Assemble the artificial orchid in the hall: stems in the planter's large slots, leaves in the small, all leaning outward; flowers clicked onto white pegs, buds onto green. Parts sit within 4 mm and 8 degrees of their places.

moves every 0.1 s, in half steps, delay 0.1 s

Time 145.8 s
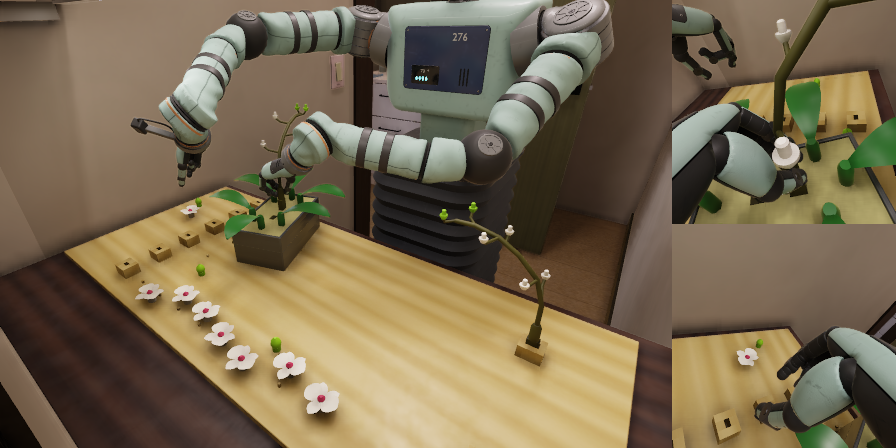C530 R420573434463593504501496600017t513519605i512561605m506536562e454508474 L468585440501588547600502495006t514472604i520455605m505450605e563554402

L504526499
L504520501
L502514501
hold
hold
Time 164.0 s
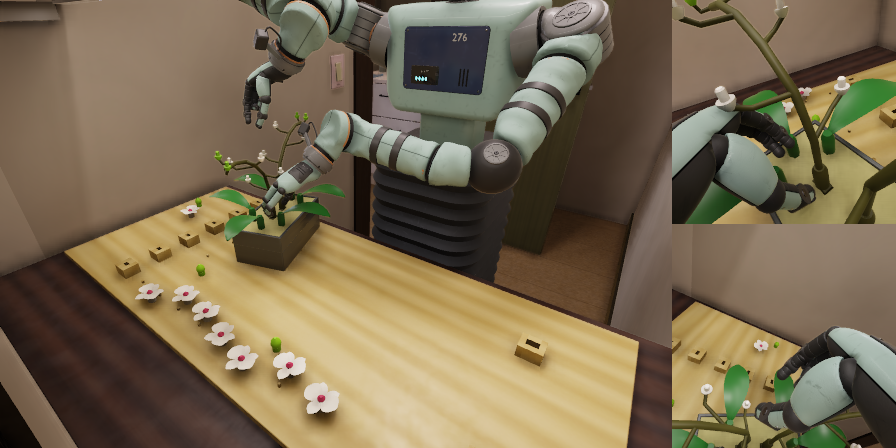C530 R463541426476594477434502575017t513519605i512561605m506536562e456481480 L470585423455586525552502586039t512486604i520435605m505434605e567557400

R547446491501472504500e522462496 L567436464491496492500e531492464
R538456493501476504500e520470496 L575436470488496489500
R527466494501482504500e520472496 L577438472490496486500
R519476494503488503500e515480496 L576442468489496484500
R513484496502492501500 L578448461489496484500
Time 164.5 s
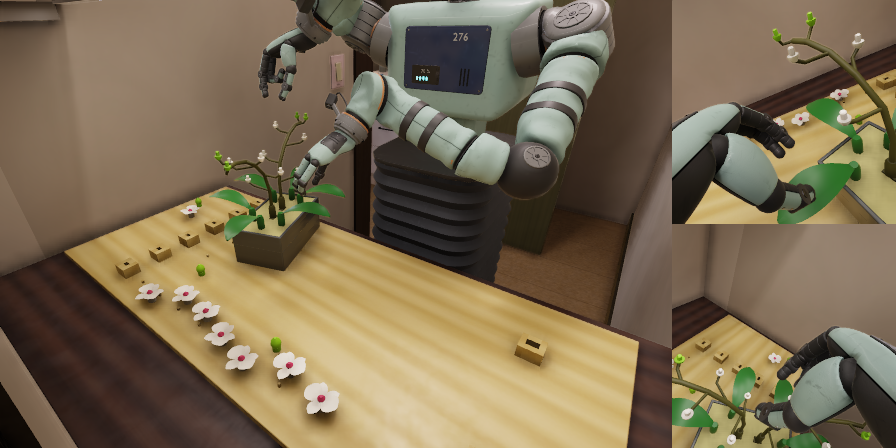C530 R474529424478594473419498559017t513519605i512561605m506536562e463469479 L489569413463591517549504587038t512486604i520435605m505436605e577556391

R506490498500496500500 L579454455491498482500
R502494501 L577458451491498482500
L576462445491496482500e537474462
L575466441492496479500e544458452
R502498501 L574470437491498477500e555428438
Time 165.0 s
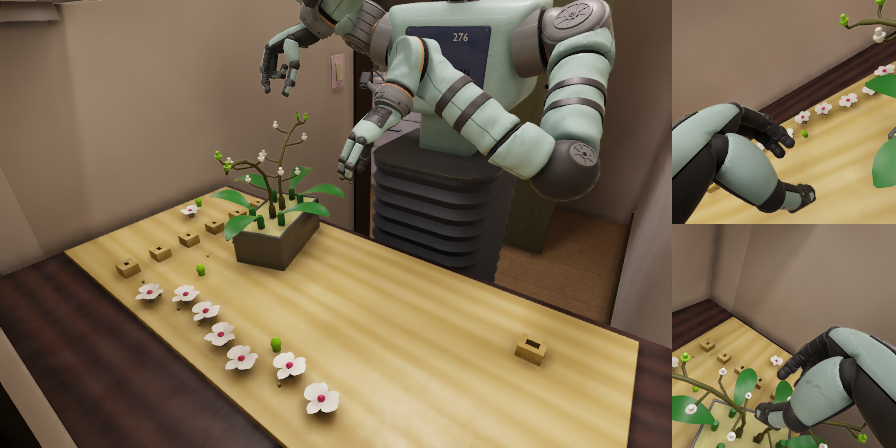C530 R475528423478594473417497556017t513519605i512561605m506536562e464468479 L510558399477597508548504588038t512486604i520435605m505436605e586553383

L573474435491498477500e564406434
L567476437494496479500e562420449
L561478443494498481500
L549482455495498483500
L538484466496500487500
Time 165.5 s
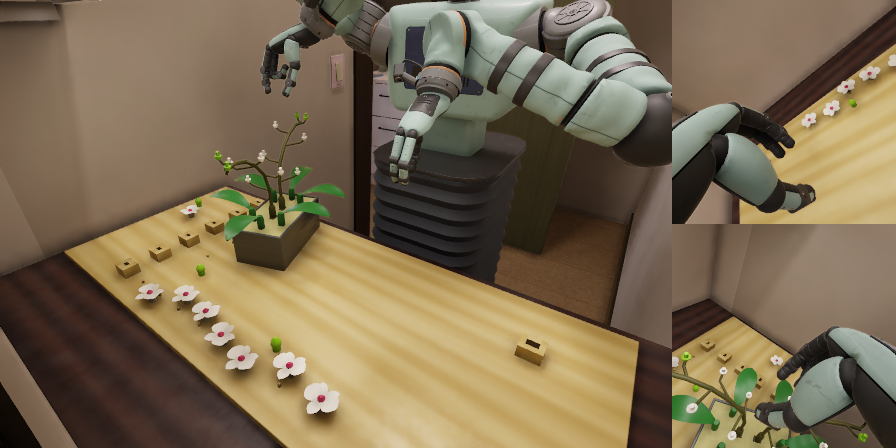C530 R475528423478594473417497556017t513519605i512561605m506536562e464468479 L529552382495600501547501588038t512486604i520435605m505436605e603534369

L527488478497500490500
L517492487498500494500
L509496495499500496500
hold
L501496502
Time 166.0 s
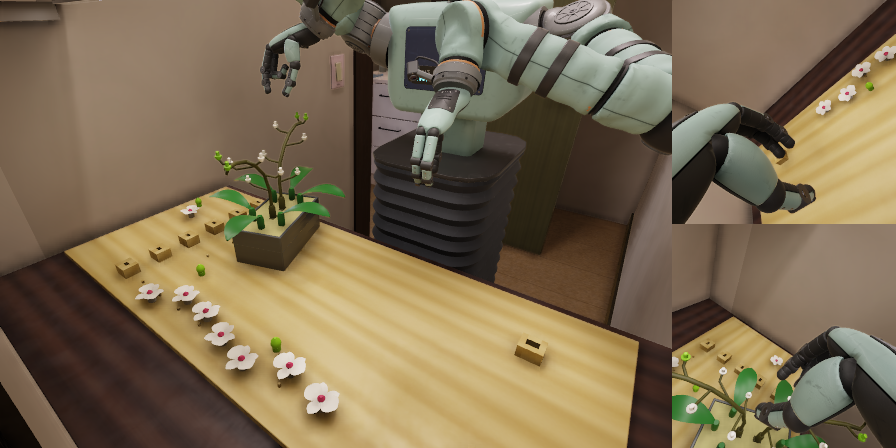C530 R475528423478594473417497556017t513519605i512561605m506536562e464468479 L534551377502600500547499588038t512486604i520435605m505436605e609529367

L499496502
hold
hold
R501498504 L499498504
R499498504
L499496504
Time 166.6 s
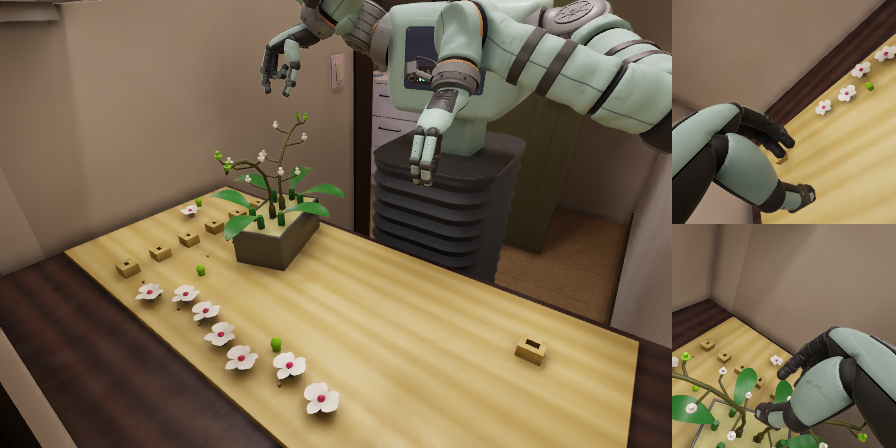C530 R475528423478594473417497556017t513519605i512561605m506536562e464468479 L534551377502600500547499588038t512486604i520435605m505436605e608529367

hold
hold
hold
B501496495
B502485482
B504471465
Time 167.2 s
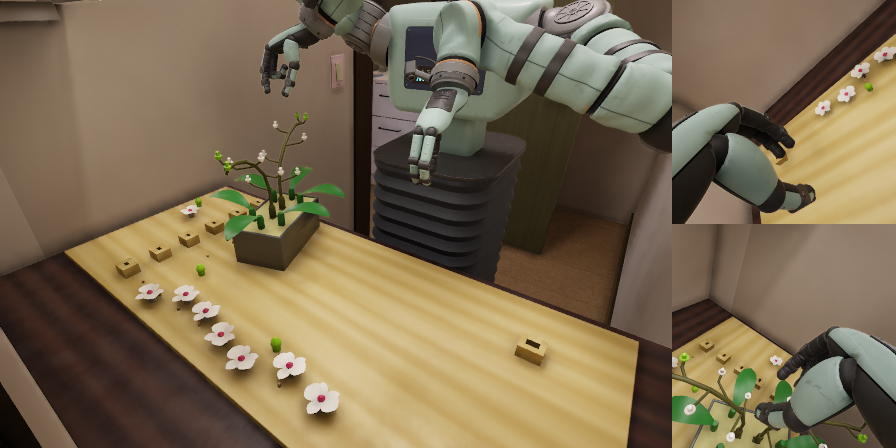C530 R474528424478594473418497557017t513519605i512561605m506536562e463468480 L533550377502600500547499588038t512486604i520435605m505436605e607529367

L487496512 B505459450
B506452442
B506451442
B505458450
B504470465
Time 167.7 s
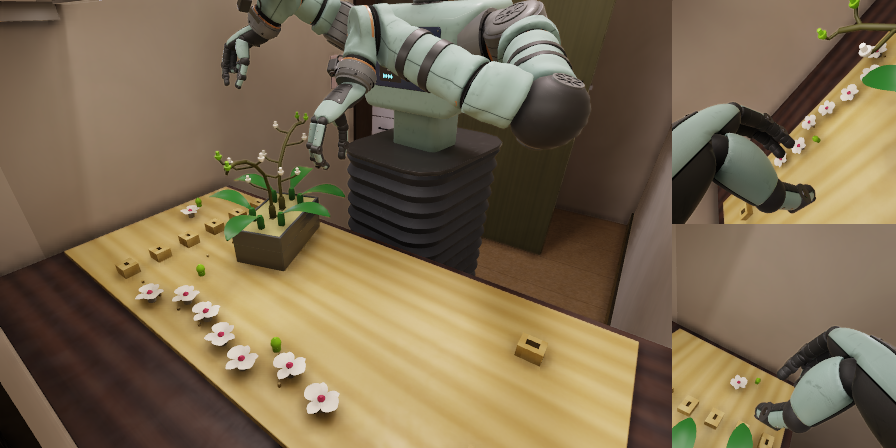C530 R444528456474594477429498571017t513519605i512561605m506536562e445468513 L494551399502600499563499578038t512486604i520435605m505436605e566529375

B502486483
hold
hold
hold
hold
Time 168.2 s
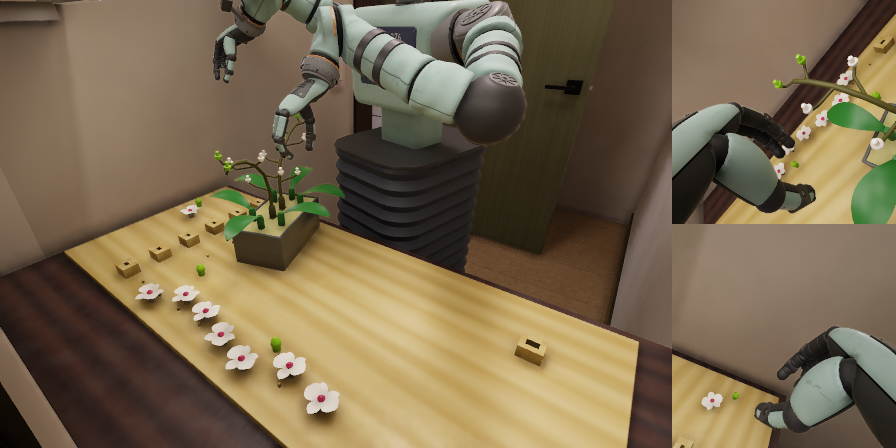C530 R439527467472594479434497575017t513519605i512561605m506536562e442468523 L484551407501600499567499574038t512486604i520435605m505436605e554529379

hold
hold
hold
hold
hold
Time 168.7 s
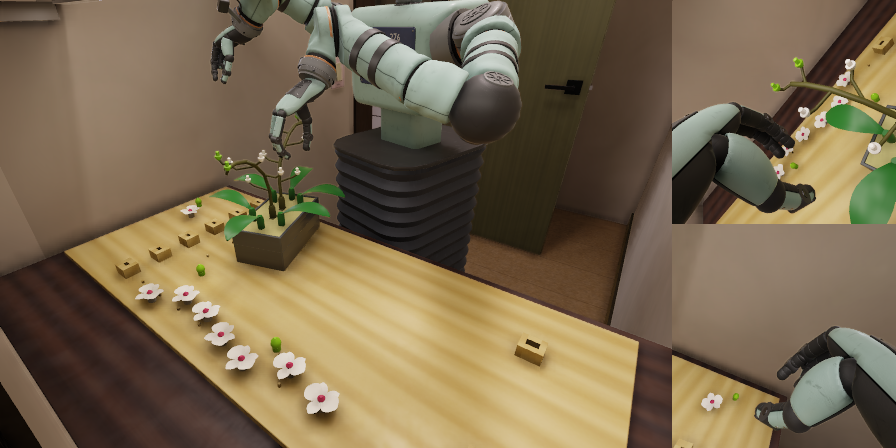C530 R437528468472594479434498575017t513519605i512561605m506536562e441468524 L482550408502600499567499574038t512486604i520435605m505436605e553529380

hold
hold
R499496504e501504502 L499494504e495500497
Re501506504 Le494498493
R501496504e503510503 Le491498492
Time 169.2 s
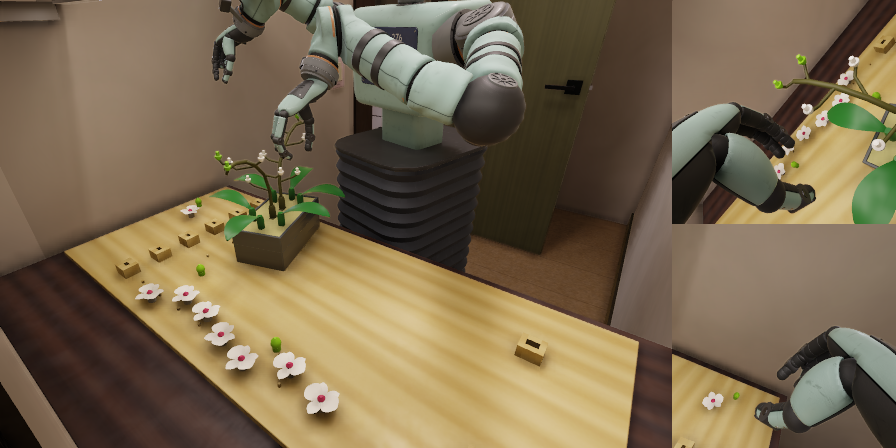C530 R438528467472594479434497575017t513519605i512561605m506536562e441468524 L483550408502600499567499574038t512486604i520435605m505436605e553529379

Re504510505 Le491498492
Re504514505 Le489498491
R502494501e506516505 Le488496489
Re506518505 L501494504e488498489
Re508516506 Le489498491
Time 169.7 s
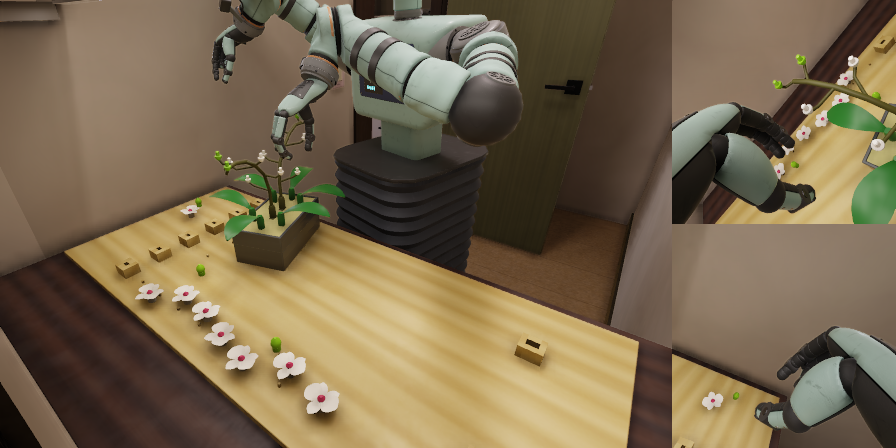C530 R438528467472594479434497575017t513519605i512561605m506536562e442471526 L483551408502600499567499574038t512486604i520435605m505436605e550528377

Re508518506 Le489498491
Re506520507 Le491498490
Re507520504 Le491500492
Re507520504 Le491502492
R501498504e505520503 L502496501e492504494
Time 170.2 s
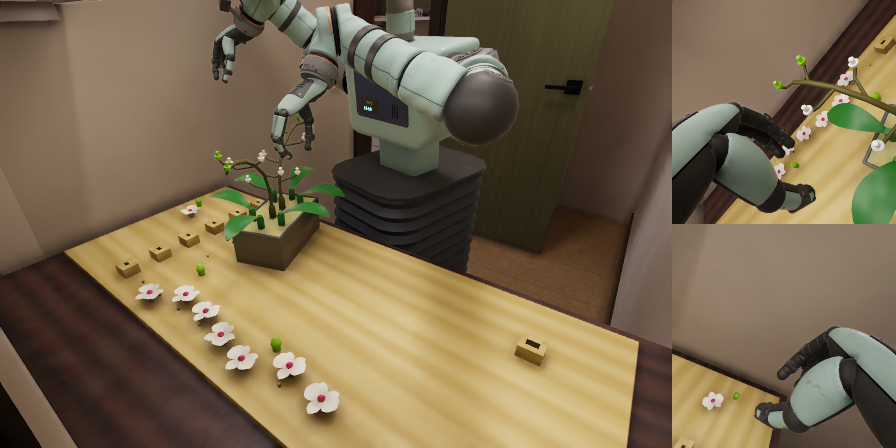C530 R438527467472594479434498575017t513519605i512561605m506536562e444476528 L483550408502600499567499574038t512486604i520435605m505436605e548527374

Re504518501 L501498502e494504495
R502498501e504514499 Le495504497
Re501514498 Le495506497
L502498501
hold
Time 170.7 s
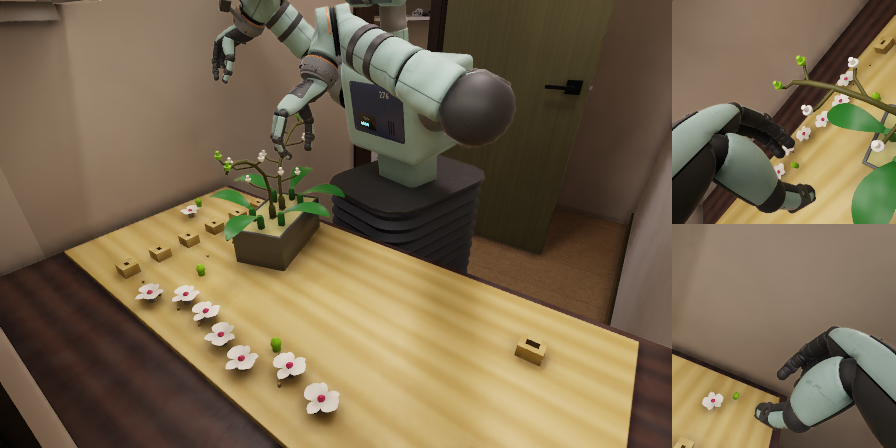C530 R438528467472594479434497575017t513519605i512561605m506536562e446480529 L483550408502600499567500574038t512486604i520435605m505436605e547527373

hold
hold
hold
hold
Li500499500
Lt500504501i499494502m500506497
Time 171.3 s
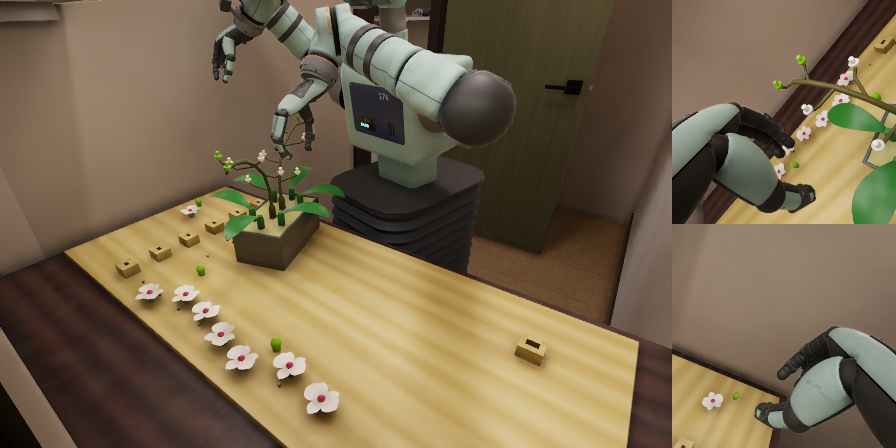C530 R438528467472594479434497575017t513519605i512561605m506536562e446480529 L483550408502600499567499574038t512486604i520435605m505436605e547527373

Lt500512501i497486501m499521485
Lt500520500i495483500m499525472
Lt500520498i495483497m500520463
Li495488497m501509475
hold
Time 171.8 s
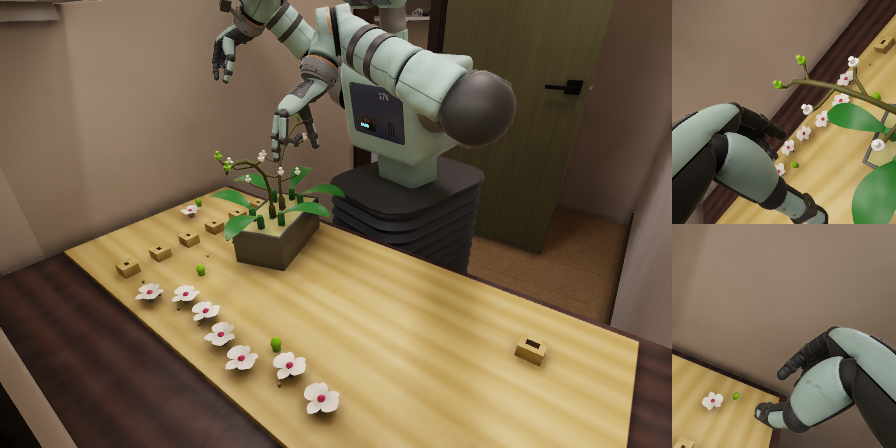C530 R438528467472594479434497575017t513519605i512561605m506536562e446480529 L483550408502600499567499574055t512507604i515415605m504462572e547527373

R501498502 Lm501501495
Lm500500496
hold
hold
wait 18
R498502499494502502500 L502506491497500497500t500497501i500508501
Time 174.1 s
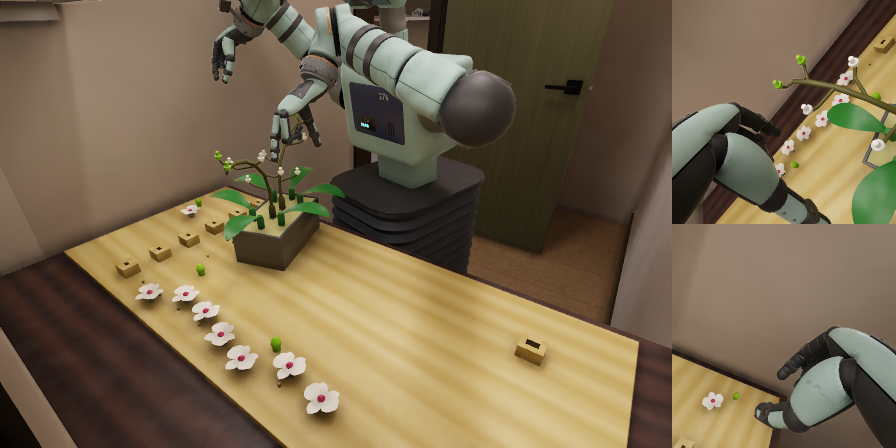C530 R438528467472594479434497575017t513519605i512561605m506536562e446480529 L483550408502600499567499574061t512510603i512411604m505463563e547527373

R493510491488502503500e493510498 L503516474494498493500t500492501i500510499e513504496
R489518482482504503500e488514495 L504528455493498490500t500489497i500510497e525502493
R483524476476508503500 L508534440490498486500t500488492i500506494e530516489
R479532471471512500500 L510540426487498485500t500495494i500504494
R476538465470516496500 L510548418485496484500t500497495
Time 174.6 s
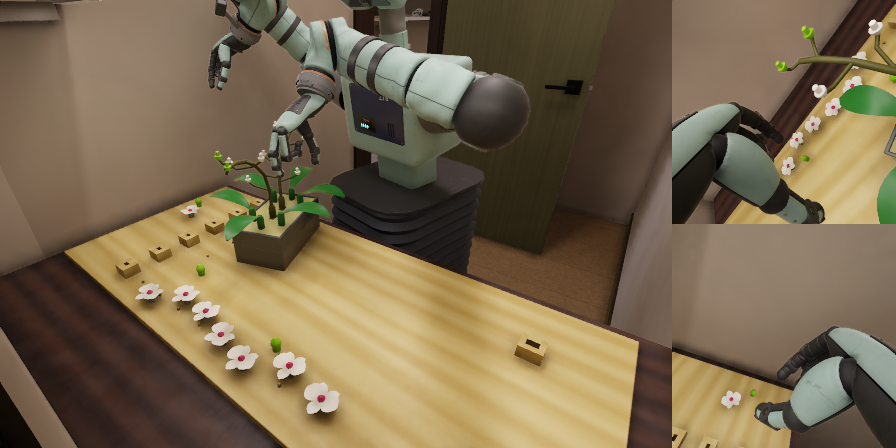C530 R435532463469590468437506578017t513519605i512561605m506536562e443483528 L484556398510599494567498575043t512499602i513423601m505463563e551529371

R474538466471520492500 L509550416485496484500t500496499i500505499m500500499
R476540467474520489500 L511550416485498484500t498499498i500500499m501500500e521562494
R479540471477522486500 L513548415485498485500t500500499m500501500
R481540476480524483500 L513548415486498487500i500498500m500500501
R482538480484526480500 L513550415488498487500i500499500
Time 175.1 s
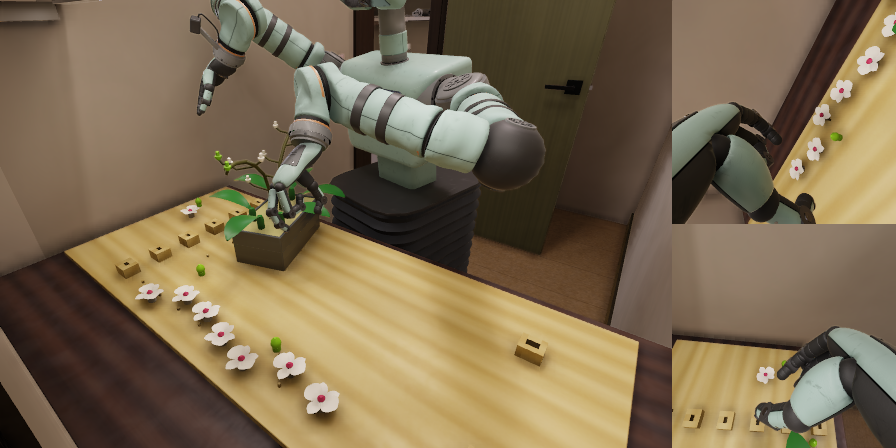C530 R428543453469582453454531583017t513519605i512561605m506536562e436494524 L487571374525595482564498577037t511495597i513426597m506463562e558543369

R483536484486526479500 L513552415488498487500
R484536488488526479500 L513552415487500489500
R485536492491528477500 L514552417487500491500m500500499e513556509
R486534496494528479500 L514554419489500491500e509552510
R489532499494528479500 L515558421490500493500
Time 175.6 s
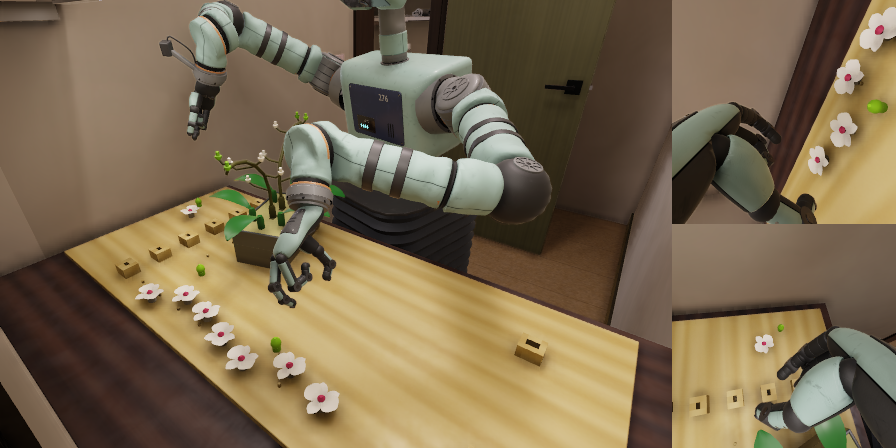C530 R423554448473582450485547587017t513519605i512561605m506536562e431502520 L491585350536589473563498578039t512496597i513425597m505463563e564556370

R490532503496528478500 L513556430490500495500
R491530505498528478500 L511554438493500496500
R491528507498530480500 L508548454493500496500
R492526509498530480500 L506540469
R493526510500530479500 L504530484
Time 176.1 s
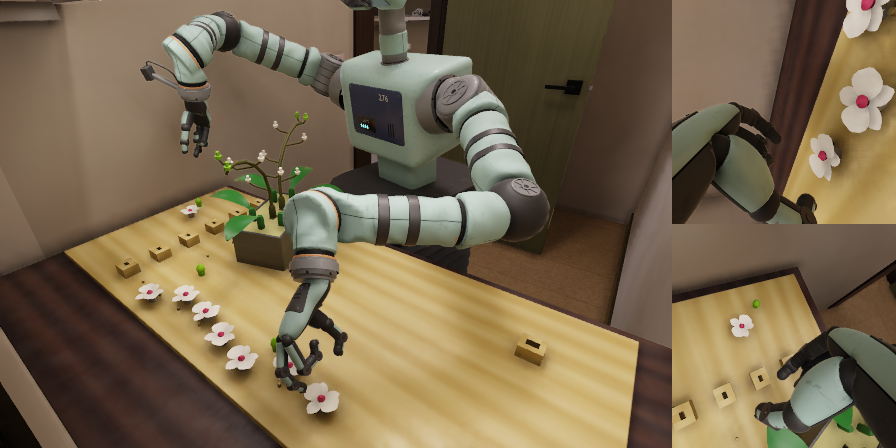C530 R420564448477586455519549585017t513519605i512561605m506536562e429507519 L495601331543584467562499578039t512496597i513425597m505463562e565563372

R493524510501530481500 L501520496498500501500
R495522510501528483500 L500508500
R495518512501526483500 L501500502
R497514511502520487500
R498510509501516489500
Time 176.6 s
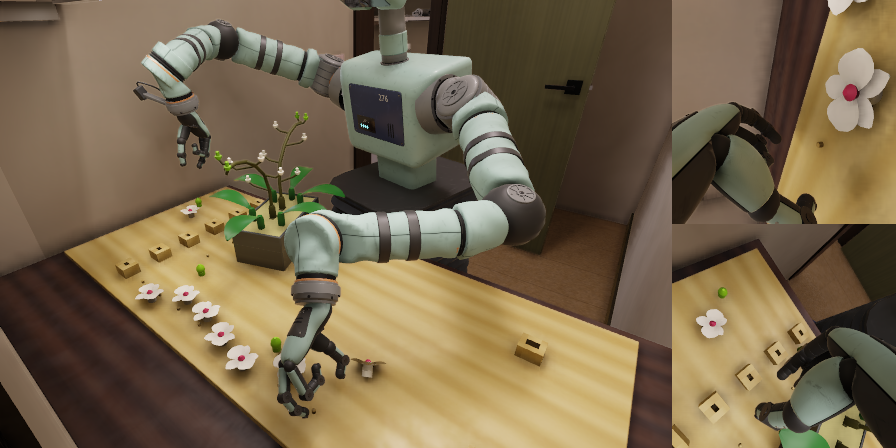C530 R418571450481590462549542576017t513519605i512561605m506536562e427512518 L495607328543584466562500578039t512496597i513425597m505463562e565565373

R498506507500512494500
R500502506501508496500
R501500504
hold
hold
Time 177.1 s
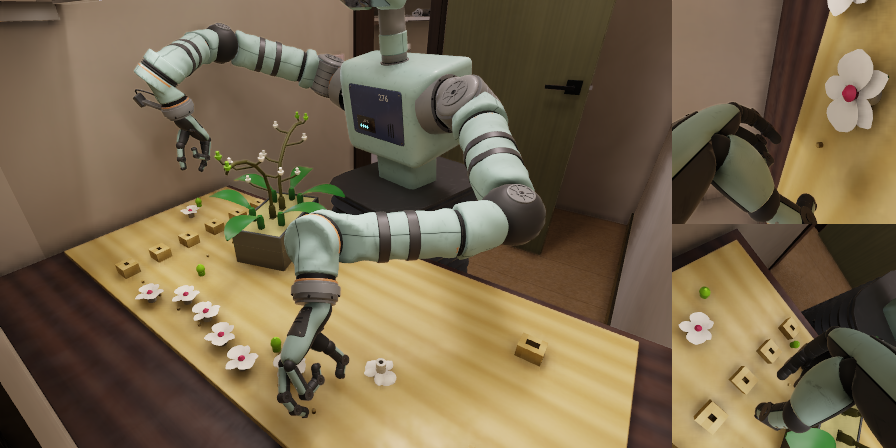C530 R418573451483592465559538571017t513519605i512561605m506536562e426514519 L495607328543584466562500578039t512496597i513425597m505463562e565565373

hold
L501482502
L503468503
L514460513
L526458524
L548466536
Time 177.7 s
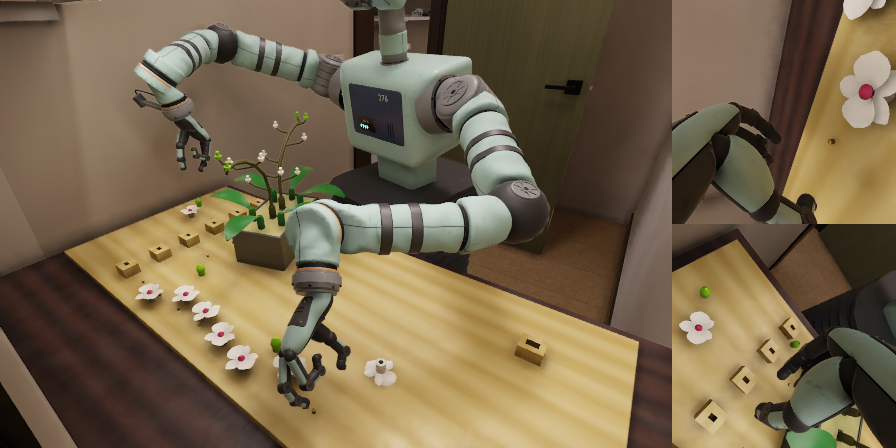C530 R417573451483592465559538571017t513519605i512561605m506536562e426514519 L496602329543584466562500578039t512496597i513425597m505463562e567563372

L563480546e560476497
L561492545
L553502539
L537506527
L519506515
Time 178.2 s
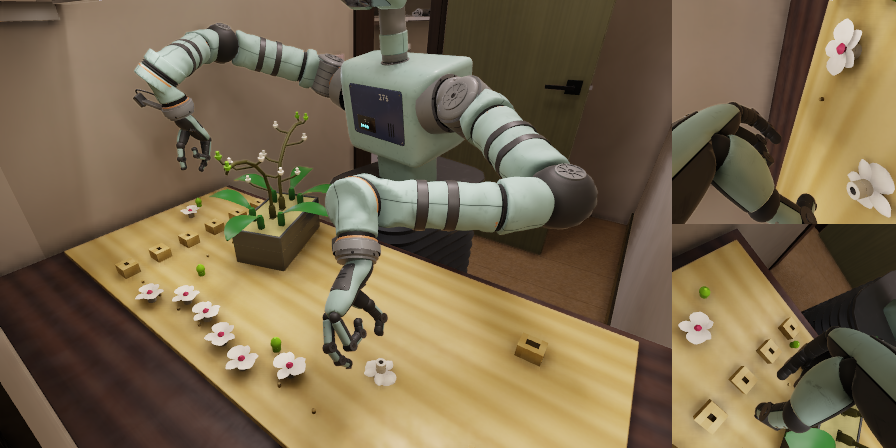C530 R418573451483592465559538571017t513519605i512561605m506536562e426514519 L510598339542584465563501578039t512496597i513425597m505463562e582558372

L507502509
hold
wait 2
Li500499501
Lt501503503i500496504
Lt502509507i500491507
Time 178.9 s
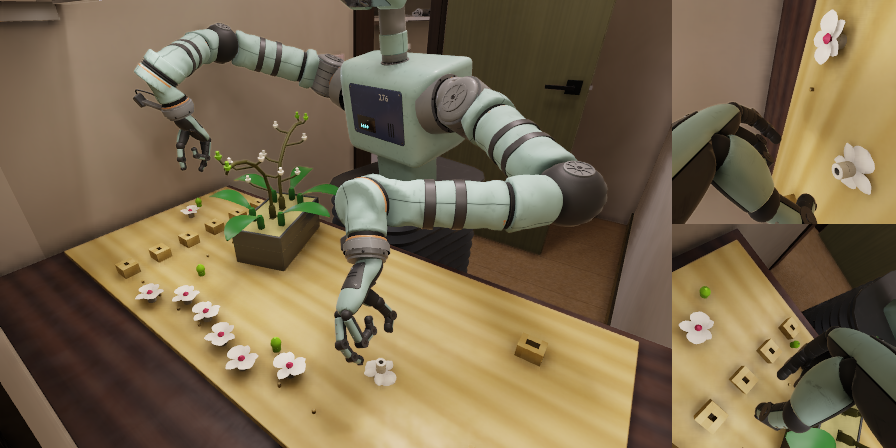C530 R418573451483592465559538571017t513519605i512561605m506536562e426514519 L513599341543584466562500578039t512496597i513425598m505463562e584557372

Lt502512507i500489506
Lt501511504i501491503
Lt499505500
Lt498503499
hold
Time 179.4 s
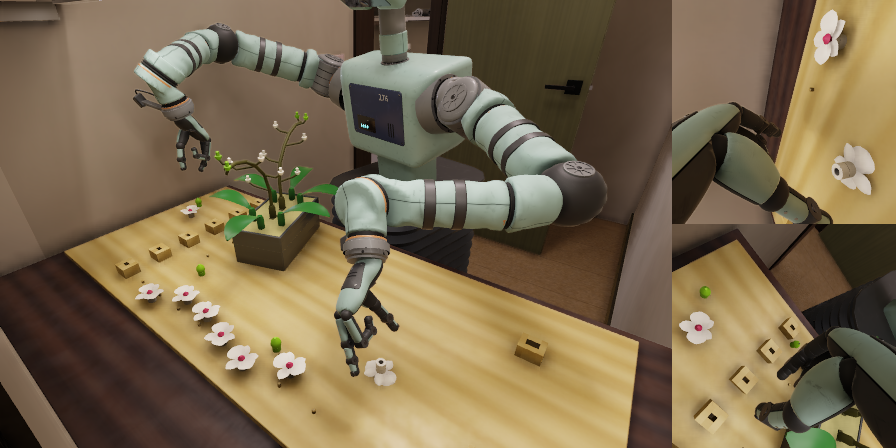C530 R418573451483592465559538571017t513519605i512561605m506536562e426514519 L513599341543584466562500578059t514509604i513412604m505463562e584557372

hold
Lt500501500
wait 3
L500498506498504499500t500494501i499505501
L499500511494508495500t500489501i499511501
L499502517491514492500t500489501i499512501
L498504521487520491500t500487500i500509499
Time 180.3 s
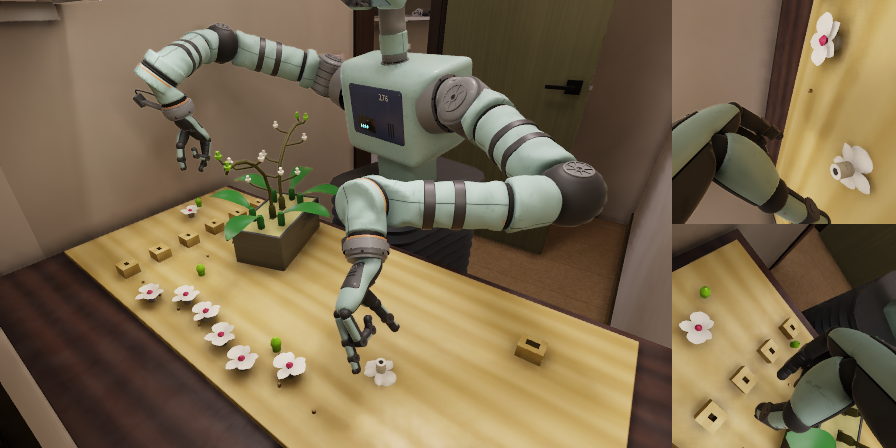C530 R418573451483592465559538571017t513519605i512561605m506536562e426514519 L513599342543582463565500576053t513506604i513417606m505463562e584558372

L499504525485524490500t500488500i500508499
L499506527482526488500t500487500i500510500
L499508527482528488500t500487500i500512500
L499510527482528488500t500494500i500506500
L501512525482526488500t500501500i500501500
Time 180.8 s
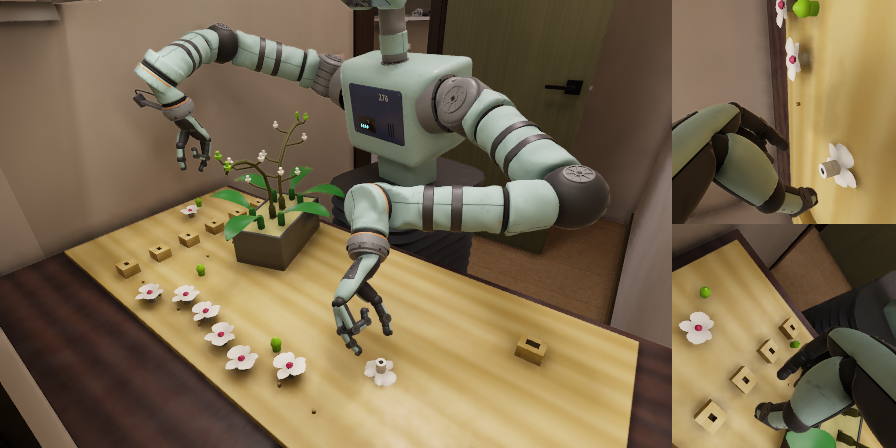C530 R418573451483592465559538571017t513519605i512561605m506536562e426514519 L512601347540571442580503559026t513487605i512434605m505463562e586559373

L503514524482526488500t500499500i500503500
L504514520482524488500t500497500
L504514515483522490500
L505512511487518491500t500490498i501510498m500500499
L506508505490514495500t500499500i500501500m500500501
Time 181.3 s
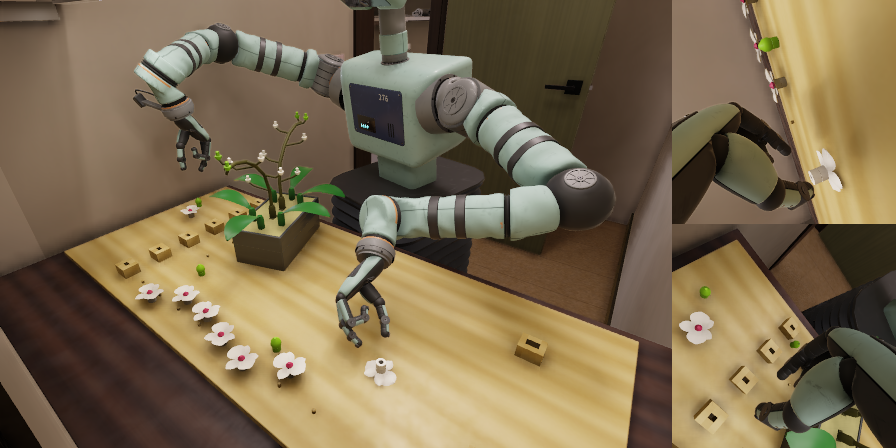C530 R418573451483592465559538571017t513519605i512561605m506536562e426514519 L512605352531556423592502538020t513483605i513439605m505463562e589561374

L506506498493508496500i500499500m500500501
L505502496495504497500m500500501
hold
hold
L501498502
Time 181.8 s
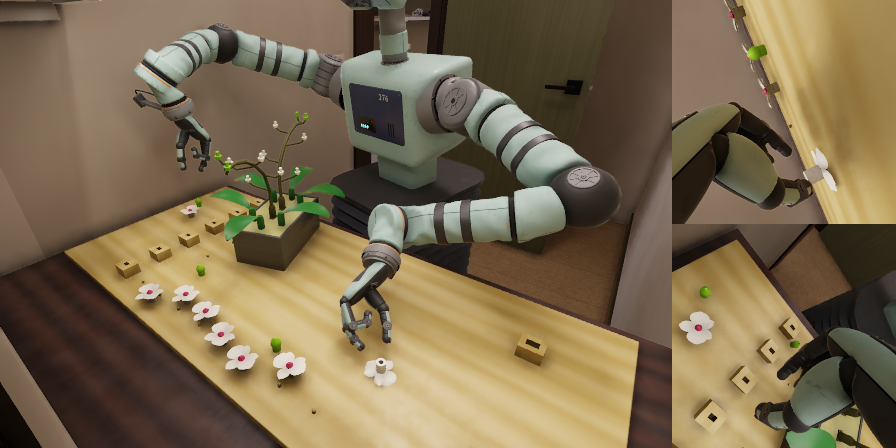C530 R418573451483592465559538571017t513519605i512561605m506536562e426514518 L513607351527550418595501531018t513482604i513440605m505463563e591560375

hold
L502498499
L504502493500502500500
L506506486498502501500
L508510479
L509512474
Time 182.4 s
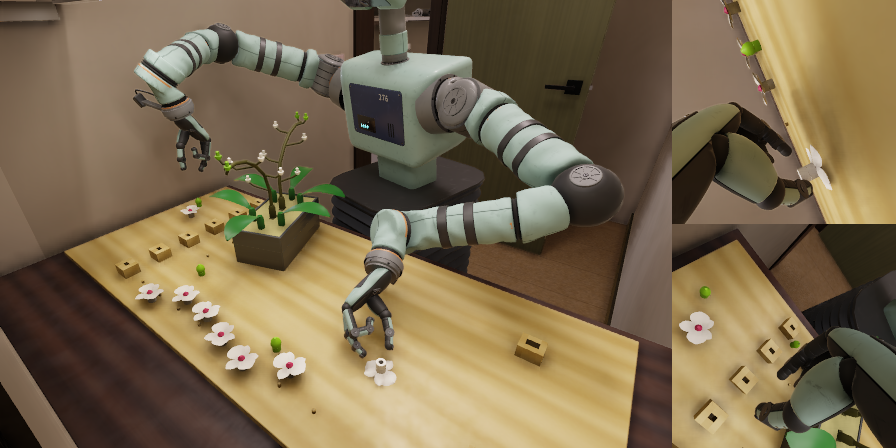C530 R418573451483592465559538571017t513519605i512561605m506536562e426514519 L514609349526550417595501531018t513482605i513440605m505463563e592559375

L507510479
L504504486
L503500495
hold
hold
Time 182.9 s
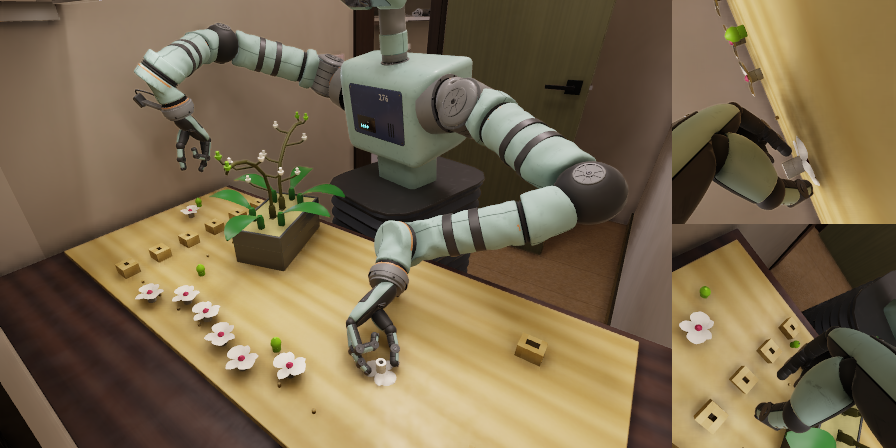C530 R418573451483592465559538571017t513519605i512561605m506536562e426514519 L515611344526550417595501531018t513482605i513440605m505463563e593558375

Lt500497500i500502500
Lt500494500i500504500
Li500504500
Lt500495500i500504500
Lt500496500i500504500
Lt500496500i500504500
Lt500496500i500504500
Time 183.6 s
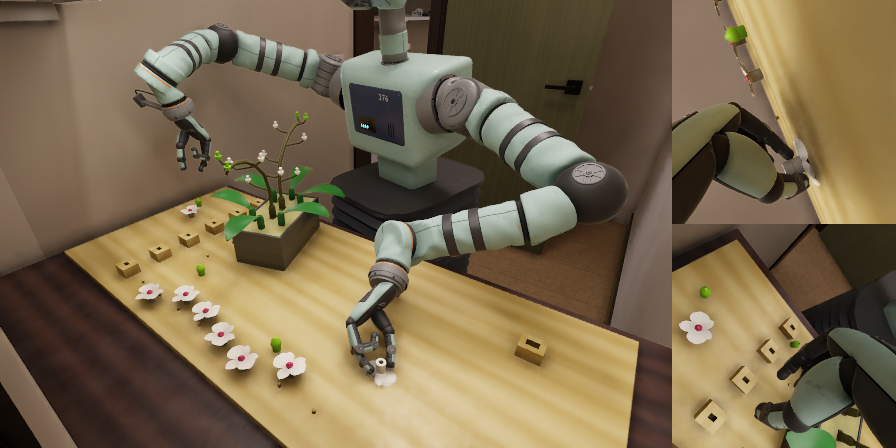C530 R418573451483592465559538571017t513519605i512561605m506536562e426514518 L515611344526550417595501531008t513475605i513445605m505463563e593558375

Lt500496500i500505500
Lt500495500i500505500
Lt500497499i500503499
Lt501493497i501506497m500500498
Lt501492497i502507497m500500497
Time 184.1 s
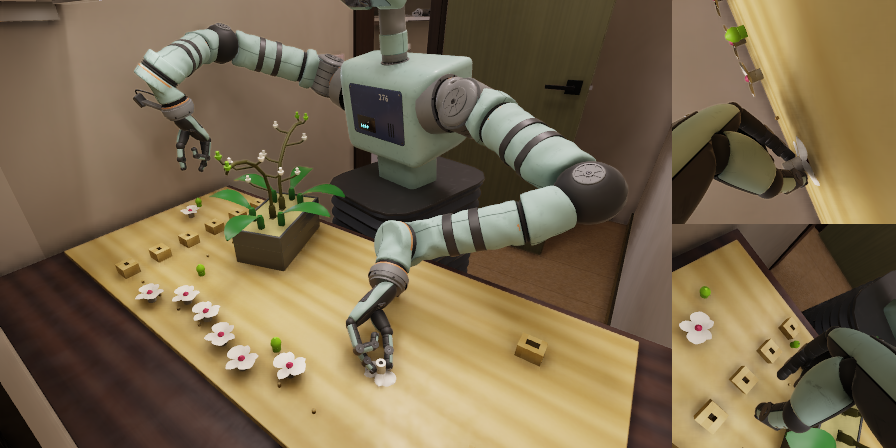C530 R418573451483592465559538571017t513519605i512561605m506536562e426514519 L515611344526550417595501531004t513472605i513448606m505463563e593558375

Lt501491497i502508497
L501490502i501508498m500500497
L501484502m500500497
L501476502e497486497
L501470504e496478495
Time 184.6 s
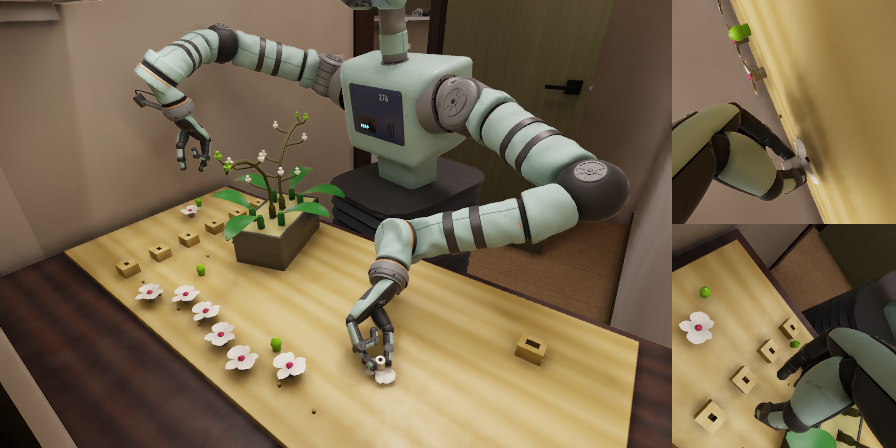C530 R418573451483592465559538571017t513519605i512561605m506536562e426514518 L515610344526550417595501531002t513471604i513449605m505463558e593558375

L501466504m500500497e499480496
L501470502
L501478502
Lm500500498
hold
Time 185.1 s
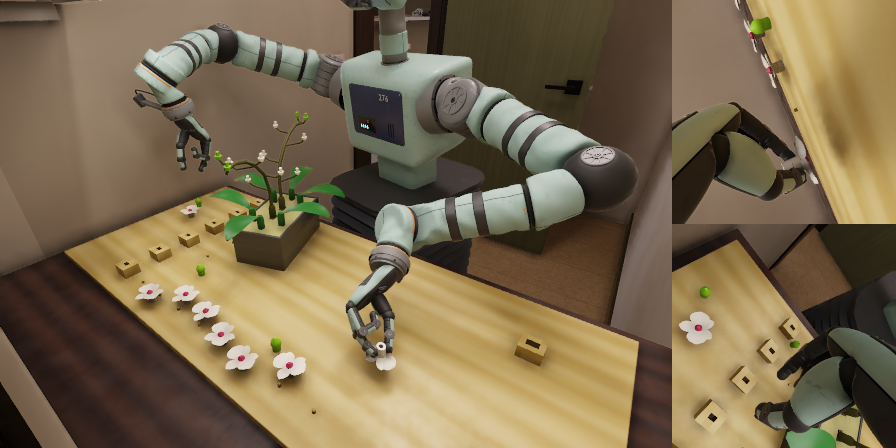C530 R418573451483592465559538571017t513519605i512561605m506536562e426514519 L515603344526550417595501531002t513471604i513449605m505463555e593552374

L501498502
L501496502499500498500t500493498m500499499
L501490504495502497500
L499484504491504496500
L497478505483506492500
L493474506475508486500
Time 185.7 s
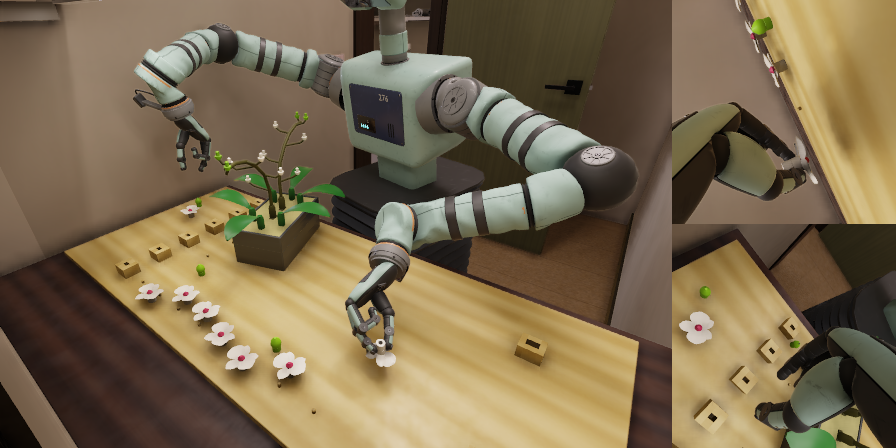C530 R418573451483592465559538571017t513519605i512561605m506536562e426514519 L515601344526545414596500529002t513471604i513449605m506462553e593552374

L492470509470510484500
L491466511468512484500
L489466512466512485500
L487466512465510485500
L487466514465510485500
